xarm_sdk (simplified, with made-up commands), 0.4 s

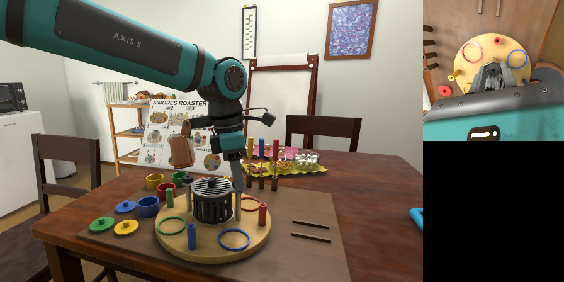R 500 -303 129, 6 -15 -99, -90 -43 1, 33. Camera 36 -459 359, 87 41 -27, 42 -91 -3
arm.set_servo_cartesian([500.5, -302.6, 128.9, 179.4, -9.2, -64.5])
arm.set_gripper_position(257)

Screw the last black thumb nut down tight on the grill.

arm.set_servo_cartesian([500.4, -304.4, 127.0, 179.9, -0.1, -49.8])
arm.set_gripper_position(128)
